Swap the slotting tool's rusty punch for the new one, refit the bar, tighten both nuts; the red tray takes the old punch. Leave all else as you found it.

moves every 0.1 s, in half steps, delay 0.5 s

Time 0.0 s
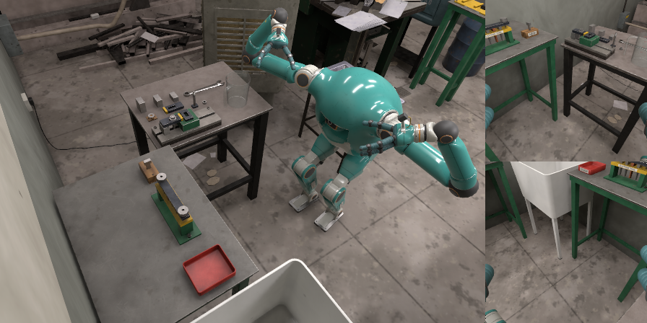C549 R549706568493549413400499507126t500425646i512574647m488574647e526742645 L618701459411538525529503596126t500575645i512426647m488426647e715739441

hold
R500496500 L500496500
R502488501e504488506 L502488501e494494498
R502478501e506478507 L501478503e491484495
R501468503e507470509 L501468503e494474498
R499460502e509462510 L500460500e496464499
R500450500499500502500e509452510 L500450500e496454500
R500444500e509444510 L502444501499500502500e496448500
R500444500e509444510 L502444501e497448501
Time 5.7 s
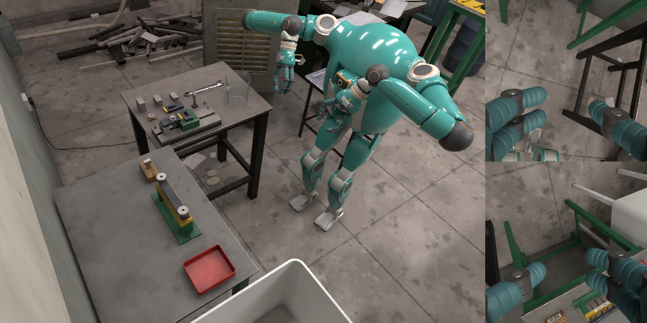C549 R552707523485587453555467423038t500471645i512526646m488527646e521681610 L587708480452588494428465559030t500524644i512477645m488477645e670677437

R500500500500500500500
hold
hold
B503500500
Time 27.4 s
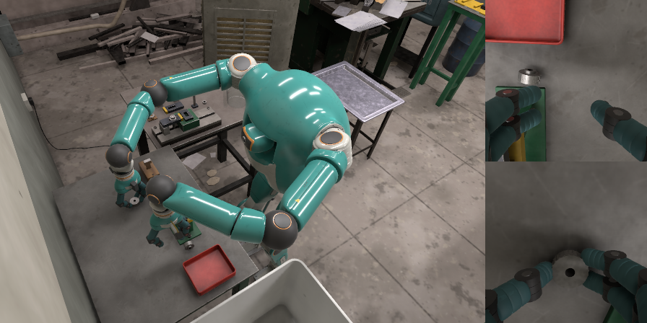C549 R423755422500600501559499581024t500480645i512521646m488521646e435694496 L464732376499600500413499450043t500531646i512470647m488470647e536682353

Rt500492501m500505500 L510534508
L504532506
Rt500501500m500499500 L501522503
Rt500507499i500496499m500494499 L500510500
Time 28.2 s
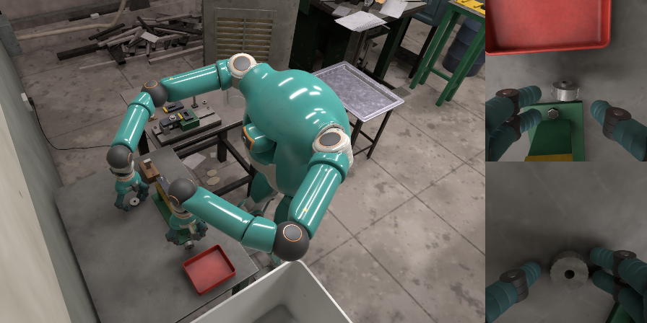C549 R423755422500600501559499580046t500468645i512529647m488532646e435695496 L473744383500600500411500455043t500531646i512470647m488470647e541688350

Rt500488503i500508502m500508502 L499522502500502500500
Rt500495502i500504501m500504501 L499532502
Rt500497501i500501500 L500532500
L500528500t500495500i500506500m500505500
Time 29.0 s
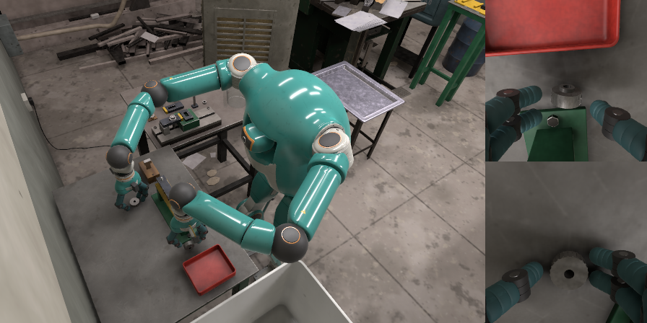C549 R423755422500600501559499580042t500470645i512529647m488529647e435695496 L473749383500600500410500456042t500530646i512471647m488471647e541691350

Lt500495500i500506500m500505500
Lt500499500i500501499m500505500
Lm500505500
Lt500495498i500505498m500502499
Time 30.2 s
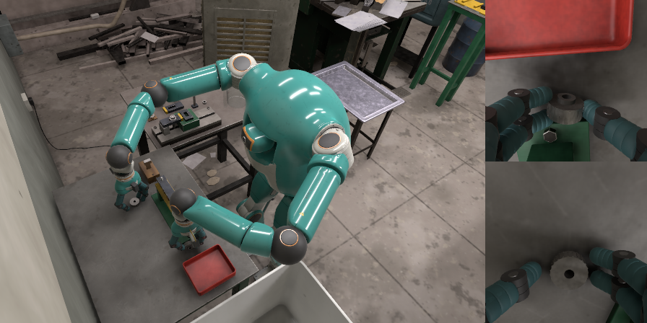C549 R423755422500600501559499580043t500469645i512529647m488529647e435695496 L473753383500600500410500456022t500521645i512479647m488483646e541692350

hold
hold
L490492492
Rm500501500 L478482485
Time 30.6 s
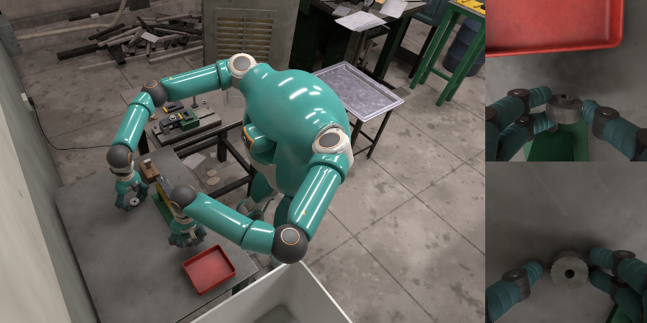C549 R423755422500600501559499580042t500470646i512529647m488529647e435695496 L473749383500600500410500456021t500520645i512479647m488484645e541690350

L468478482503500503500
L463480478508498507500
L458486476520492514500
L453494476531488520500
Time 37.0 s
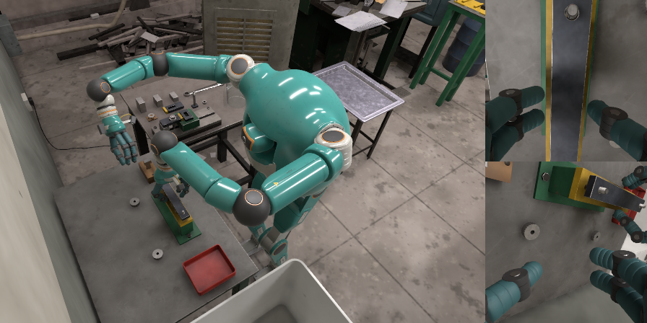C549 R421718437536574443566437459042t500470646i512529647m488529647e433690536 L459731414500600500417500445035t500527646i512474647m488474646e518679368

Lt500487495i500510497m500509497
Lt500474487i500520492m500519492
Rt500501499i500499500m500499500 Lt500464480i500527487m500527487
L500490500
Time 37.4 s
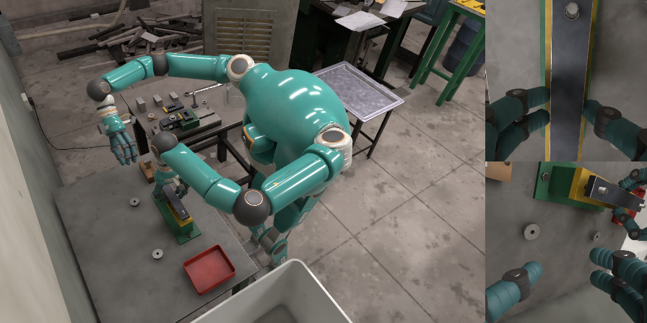C549 R421718437536574443566437459042t500470646i512529647m488529647e433690536 L458731414500600500417500445025t500522646i512479647m488479647e518679368

R503500499500502500500t500504500i500496500m500496500 L500478500i500527488
R510500495505510493500t500504499i500498499m500498499 L500468500
R518502492509518486500t500511497i500492498m500492498 L500464500
R530502483513530477500t500503499i500498499m500497499 L500454500
R540502479518540468500t500509498i500493499m500493499 L500446496
R544504478520544465500t500496502i500502501m500501501 L498452478496500505500
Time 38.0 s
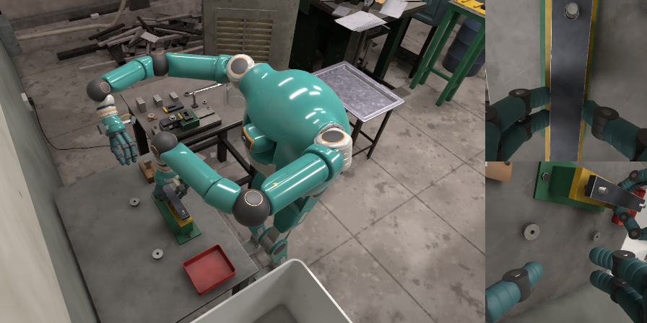C549 R421718437536574443565437459041t500471645i512528647m488529647e433690536 L459731414500600500417500445021t500519644i512481646m488481646e518679368

R544504478522546465500 L495468456494500511500
R545504476522546463500e498484495 L493484429493500514500
R545502476520546463500 L491494409490500520500
R545504476520546463500 L491502398488500521500
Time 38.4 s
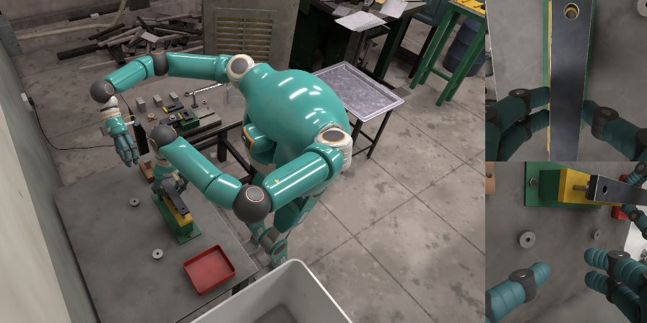C549 R427718434536574443543433440027t500478644i512523645m488523645e433689536 L458721413500600500417500445021t500519644i512481646m488481646e518674369

R545502476522546465500 L489502398488500521500
R545504476522544465500 L489502400488500521500
R545502476520544465500 L489502400487500523500
R545504476520544465500 L490502400487500523500
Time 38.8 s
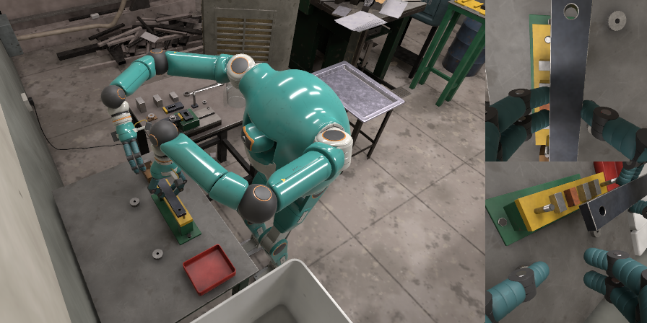C549 R436719430536574443507438422032t500475645i512524646m488524646e433686535 L457717402491600496417490445021t500519644i512481646m488481646e525672362

R544506478519542467500 L490502400488500521500
R538508478515532476500 L490500402488500521500
R531510480510520485500e497492480 L491500409489500519500
R525514484 L494500431490500515500
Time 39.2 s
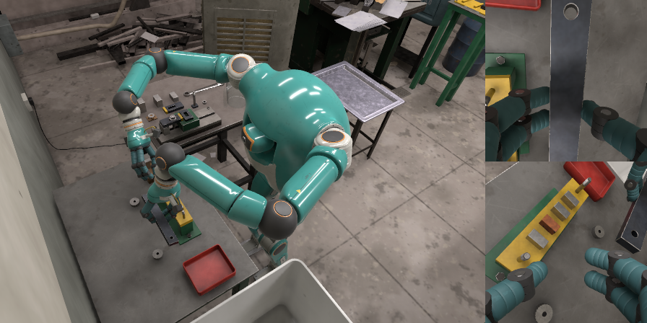C549 R446720425536574443464455418033t500475645i512525646m488524646e432685532 L454718379475596486421472446021t500519644i512481646m488481646e536673353

R520512486501504496500 L495500457494500511500t500467482i500528487m500528487
R512506492 L496498482
hold
L501498503
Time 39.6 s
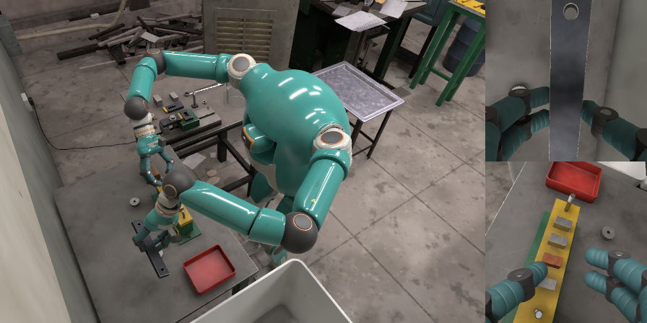C549 R455721420535575443436475427033t500475645i512525646m488524646e431683528 L451719356460589478427454450021t500519644i512481646m488481646e547676347

hold
hold
hold
hold
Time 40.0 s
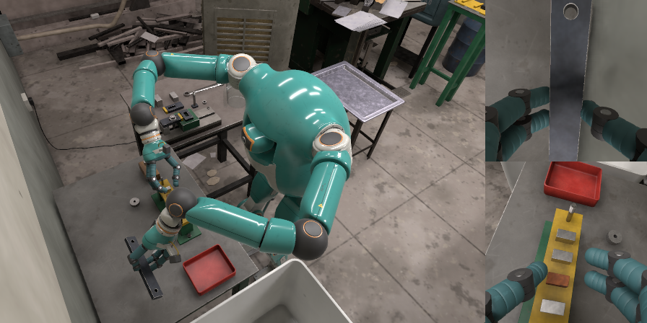C549 R458723417536574443433478429033t500475645i512525646m488524646e431683525 L450719348455585475430448451021t500519644i512481646m488481646e549677346

R499500502
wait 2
R500500500
hold
R500508500
R502524501
R504538501500498500500
R506542502
R502538501t500505500i500496500m500496500
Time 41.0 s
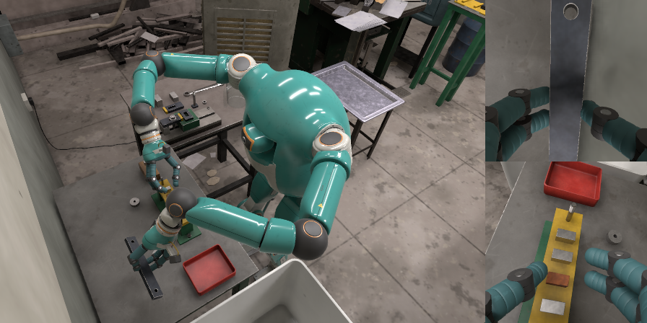C549 R458723417536574443433478429033t500475646i512525646m488524646e431684526 L450719348455585475430448451021t500519644i512481646m488481646e549677346

R502530501
R499518502t500505500m500496500 Lt500468483
R499508502t500505500i500496500m500496500
Rt500501500i500496500m500499500
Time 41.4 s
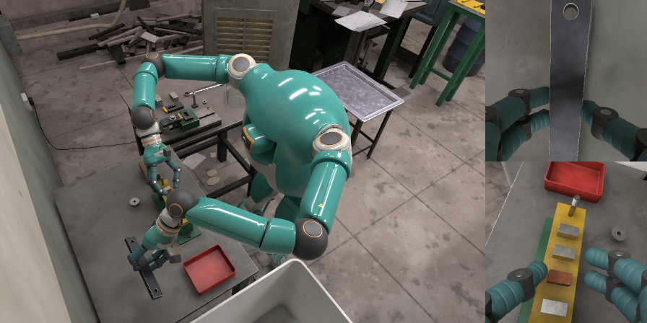C549 R458729417536574444434478429033t500475645i512525646m488524646e431687526 L450719348455586475430448451021t500519644i512481646m488481646e549677346

R500502500m500501500
Ri500496500
Ri500496500
hold
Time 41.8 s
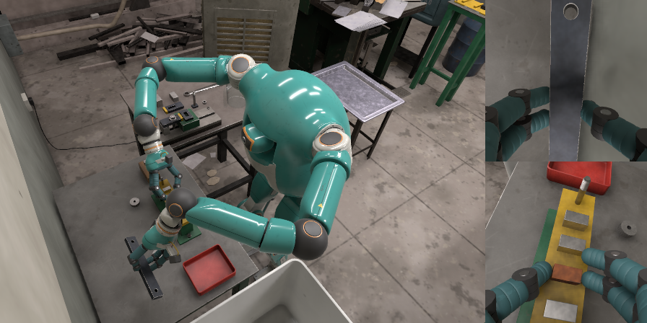C549 R459734417536574444434478429025t500479646i512521646m488521646e431690526 L450719348455585475430448451021t500519644i512481646m488481646e549677346

Ri500496500
Ri500496500
Ri500496500
Ri500496500
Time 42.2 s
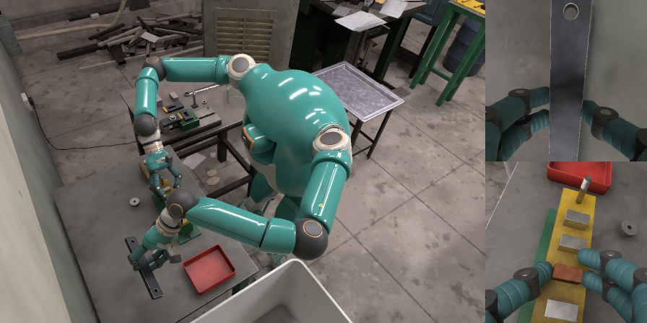C549 R459734418536574444434478429022t500480646i512517646m488521646e431690526 L450719348455585475430448451021t500519644i512481646m488481646e549677346

Ri500496500
Ri500496500
Ri500496500
Ri500496500
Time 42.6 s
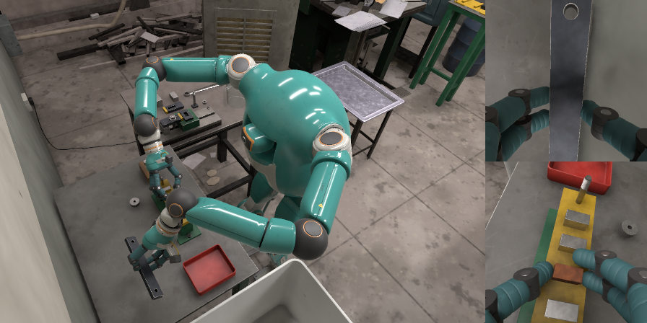C549 R459734418536574444434478429020t500480646i512513646m488521646e431690526 L450719348455585475430448451021t500519644i512481646m488481646e549677346

Rt500506498i500497498m500496499
Rt500520492i500488494m500486496
Rt500532483i500479488m500476490
Rt500535479i500479487m500473488
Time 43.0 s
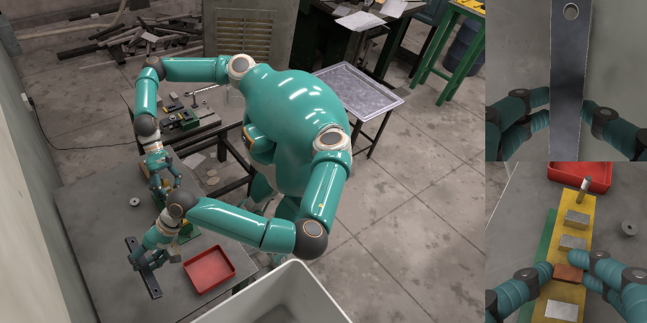C549 R459734418536574444434478429018t500480646i512508646m488521646e431690526 L450719348455585475430448451021t500519644i512481646m488481646e549677346

Rt500533480i500486491
Ri500494496
Ri500495497
R494498498
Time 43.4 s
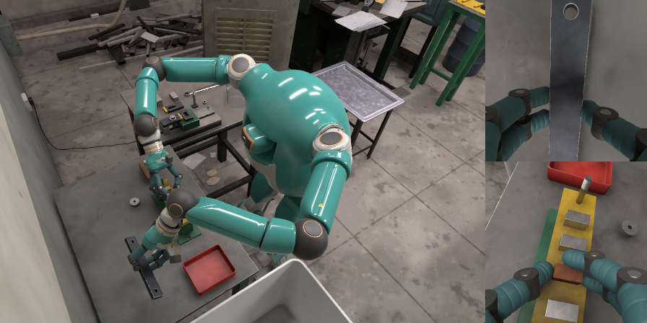C549 R459735418536574444434478428012t500481645i512501643m488520646e431690526 L450719348455585475430448451021t500519644i512481646m488481646e549677346

R495490496
R495478496
R495462496 L500496500
R497452497497500501500t500529483i500493496m500470487e500472500
R497444497
R497438497
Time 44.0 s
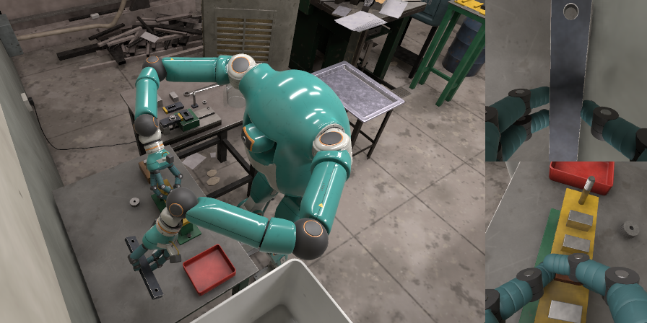C549 R459735418536575444434479428005t500483645i512490638m488520646e431689526 L450719348455585475430448451021t500519644i512481646m488481646e549677346

R496430499
R501426498t500528484m500469486
R514430497i500492495m500468485 Lt500468484i500529486m500529486
R534450489
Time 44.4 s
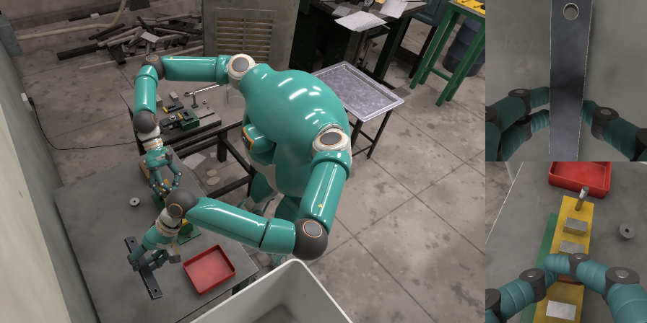C549 R459729418536575444434479428002t500487643i512490638m488521647e431685526 L450719348455585475430448451021t500519644i512481646m488481646e549677346

R555466472
R571484452e501482441
R578500433t500527485m500467484e504488420
R576512422496500499500e508500409
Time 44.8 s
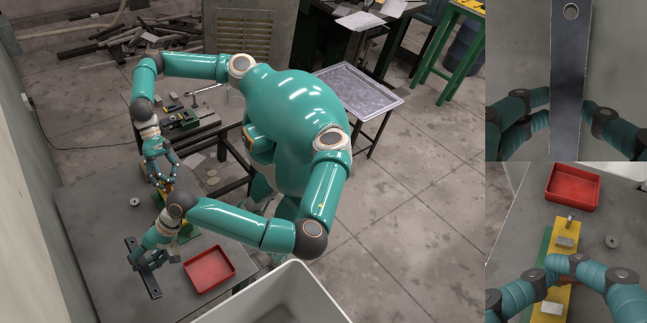C549 R459715417536574443434478429002t500488643i512490638m488522647e431679525 L450719348455585475430448451021t500519644i512481646m488481646e549677346

R568524416495500496500e512512411
R557532417491502495500e516524416
R546538417488502493500e518538428
R537548418486502491500e522550436
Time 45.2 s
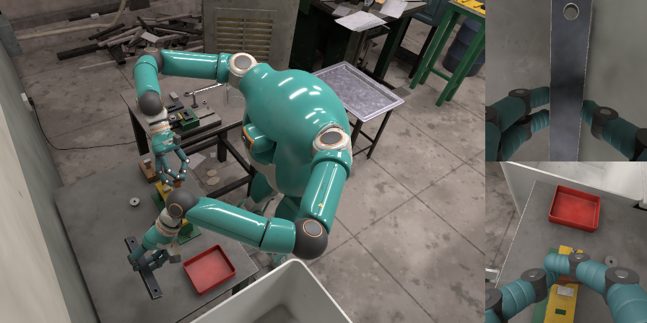C549 R472709410536575444434478428002t500488643i512490638m488522647e432675512 L450719348455586475430448451021t500519645i512481646m488481646e549677346

R531554418485502490500m500466483e525556439
R528554419483502489500e530560443
R528554421485502490500e533564446
R523546432486502493500e533554452
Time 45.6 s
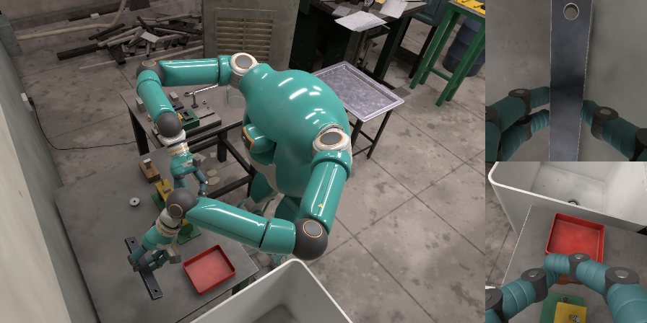C549 R486714391538571440433476430002t500488643i512490638m488522647e435680493 L450719348455585475430448451021t500519645i512481646m488481646e549677346

R518536451489502494500e525540467
R509518471493500497500e518524481
R502508490e507510492
Re501502498
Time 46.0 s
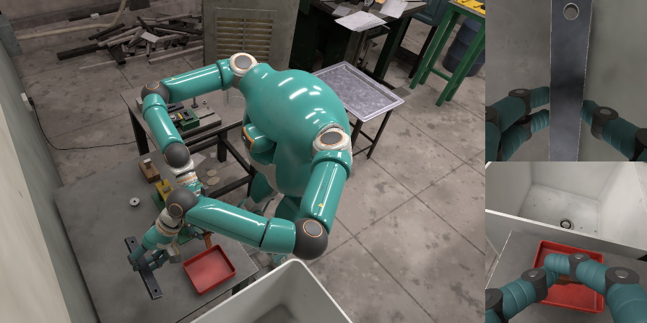C549 R494725373543561433430475433002t500488643i512490638m488522647e442693480 L450719348455586475430448451021t500519645i512481646m488481646e549677346

hold
hold
R498502489t500524487i500493496m500469485
R498508478t500519491i500497499m500473488
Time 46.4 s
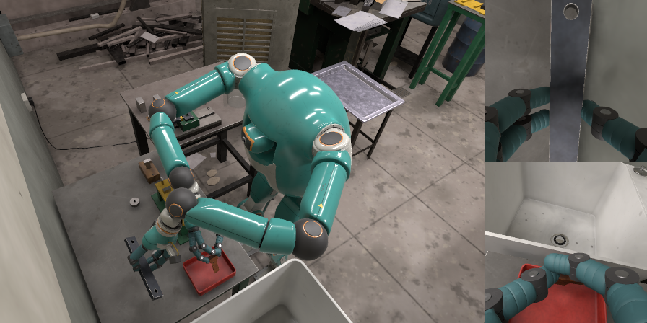C549 R497731363545555429429473434002t500488643i512490638m488522647e446699475 L450719348455585475430448451021t500519645i512481646m488481646e549677346

R499522480t500513495i500501501m500477490
R500536489500498500500t500507498i500505503m500482493
R499540497t500505499i500507504m500484494
R499534502t500504499i500507504m500486495
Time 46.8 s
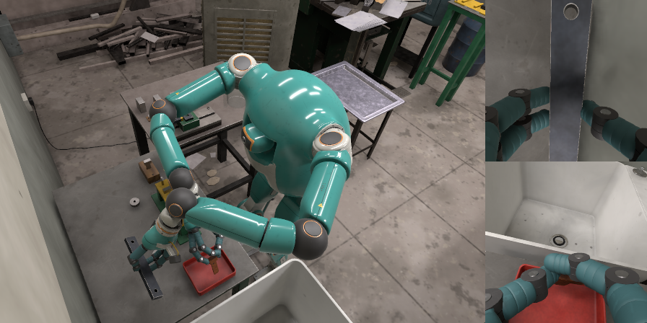C549 R497732363545555429429473435002t500488643i512490638m488522647e446699475 L450719348455585475430448451021t500519645i512481646m488481646e549677346

R495524509507500505500i500507504m500488496
R490516515515500510500t500505498m500490497
R487520523522500515500m500491497e495460490
R486524525526500516500t500504498i500502501
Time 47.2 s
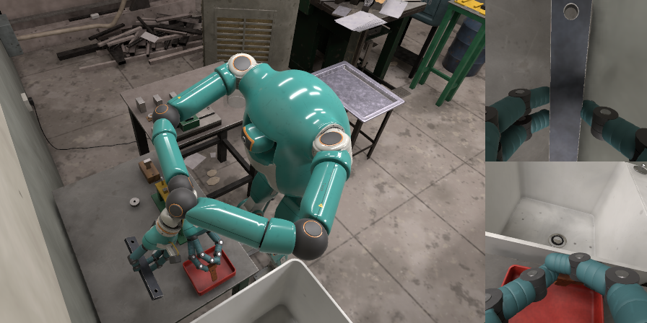C549 R497738359546555430430473434004t500485645i512492639m488521647e449704473 L450719348455586475430448451021t500519645i512481646m488481646e549677346

R488522521525500518500m500492498
R489524517525500518500i500502501
R493526514524500515500
R494532511522500515500t500503499m500494498
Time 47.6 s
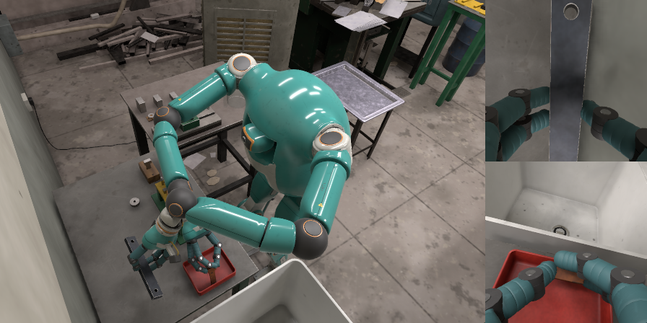C549 R495743362542564435432475431009t500484645i512499643m488520646e448701472 L450719348455585475430448451021t500519645i512481646m488481646e549677346

R497530507515500510500t500501500i500499500m500498500
R499522504509500505500t500499500i500500499m500501500
R499512502t500498500i500502500m500502500
Rt500497500i500504500m500503500
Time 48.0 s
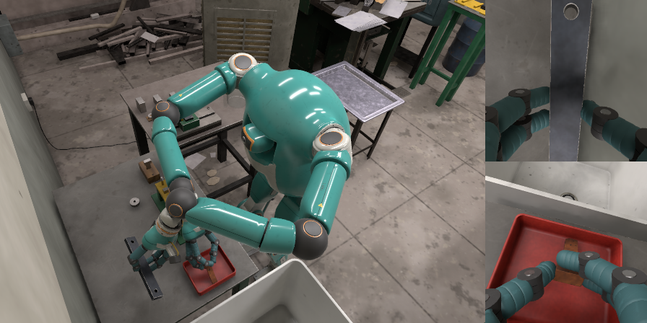C549 R492748366533578447434479428010t500483645i512501644m488520646e450694468 L450719348455586475430448451021t500519645i512481646m488481646e549677346

R499504502t500495500i500505500m500504499
Rt500487501i500520502m500510500
Rt500485501i500521503m500508500
Rt500485501i500519502m500503500 Lt500469484m500529485
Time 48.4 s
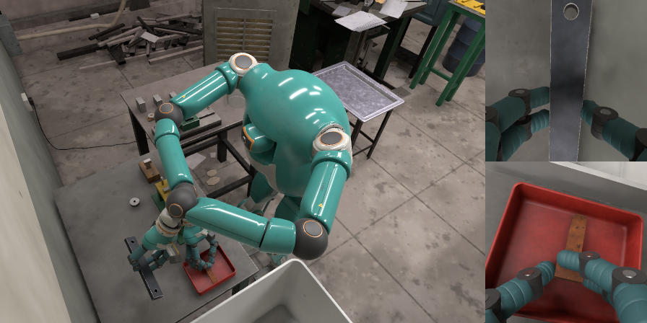C549 R491754367528585455435482426012t500482645i512500644m488522647e453694465 L450719348455586475430448451021t500519645i512481646m488481646e549677346

Rt500487501m500498500
R501502503t500489501m500495500
R501488503t500490501m500496500
R501470503t500498501i500497500m500497500
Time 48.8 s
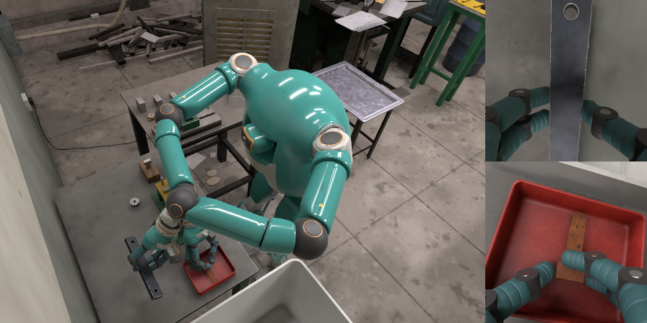C549 R491754367528585455435482426023t500479644i512511645m488528646e452694465 L450719348455586475430448451021t500519645i512481646m488481646e549677346

R499446504497498501500t500509500m500495500e490464505
R495432509497496503500t500503500i500499500m500499500e486454510
R485416522496490505500t500505499i500496499m500495499e476450523
R475406538495484507500t500505500i500499500m500498500
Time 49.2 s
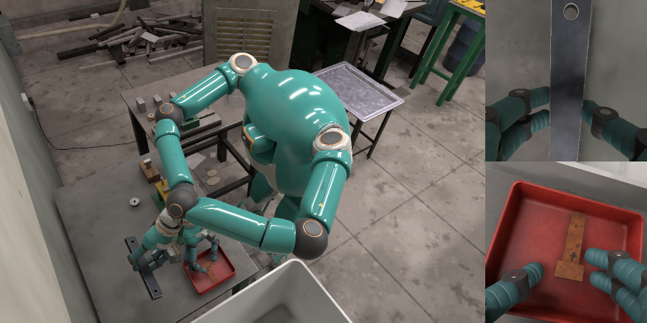C549 R491753368528585455435482426041t500469645i512525646m488527647e452693465 L450719348455586475430448451021t500519645i512481646m488481646e549677346

R467408549496480511500t500504500
R461416558497478514500t500504501
R452434572498474516500t500501500m500499500
R442456587501470520500t500504499i500496499m500496499e464468572
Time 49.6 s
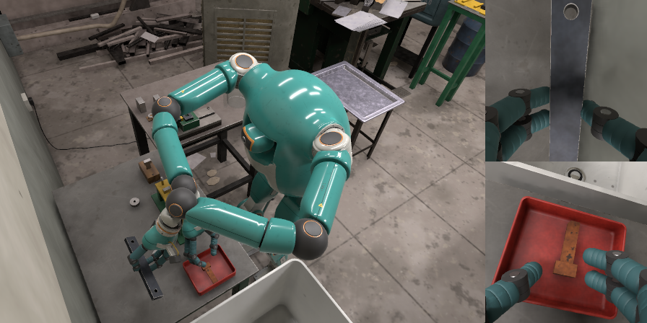C549 R489739370528585454439479424036t500470645i512523646m488524646e449684468 L450719348455585475430448451021t500519645i512481646m488481646e549677346

R432478601504464523500t500502500i500499500m500499500e465474581
R428490607505462526500t500504499i500497500m500497499e470482587
R426496611505460526500t500500501i500502501m500502501e474488591
R426496613508460524500
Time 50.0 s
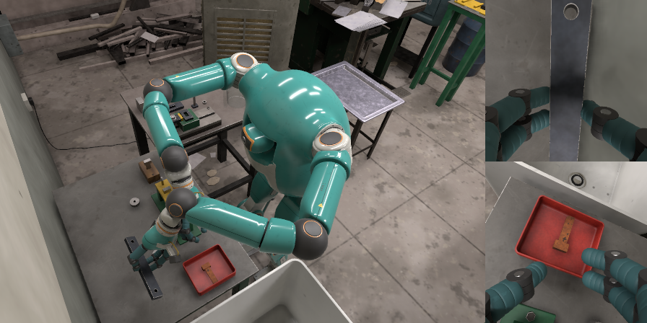C549 R480721383526586456455471416030t500475646i512522646m488522646e441675480 L450719348455585475430448451021t500519645i512481646m488481646e549677346

R425498615511460523500
R426498613509458521500
R427504609512458519500e497490582
R431510604514460520500
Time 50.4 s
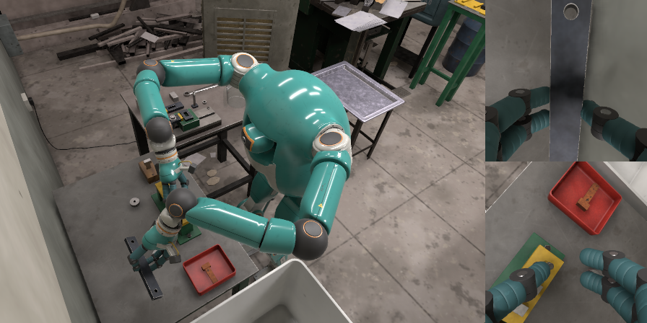C549 R466718403522591464482468407025t500478645i512520646m488520646e434670500 L450719348455585475430448451021t500519645i512481646m488481646e549677346

R438518592515464518500
R446528580517468517500
R452536572520470516500
R455542564520472514500
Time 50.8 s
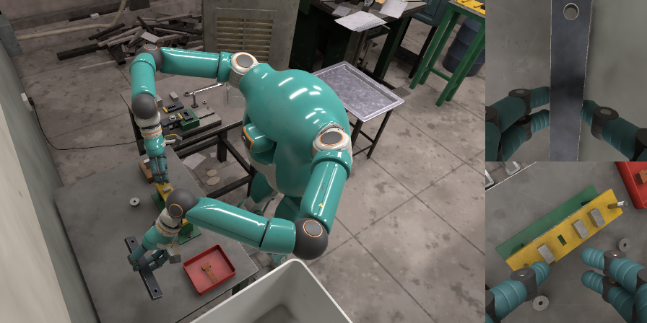C549 R450717428515596476516473405028t500477646i512522647m488521647e432669519 L450719348455586475430448451021t500519645i512481646m488481646e549677346

R464536551517478513500
R477524534512484509500
R489510517
R498504506
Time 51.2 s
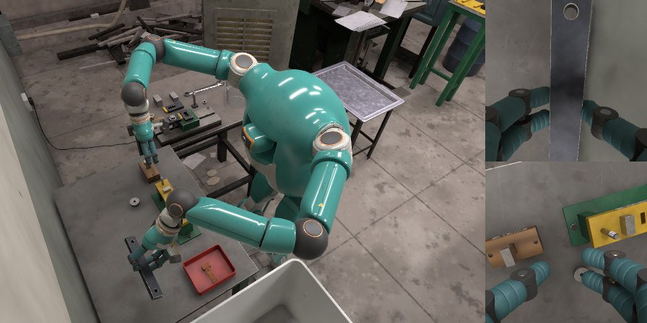C549 R436722448507599490544488411028t500477646i512522647m488522647e433670530 L450719348455585475430448451021t500519645i512481646m488481646e549677346

Re501492498
hold
hold
hold
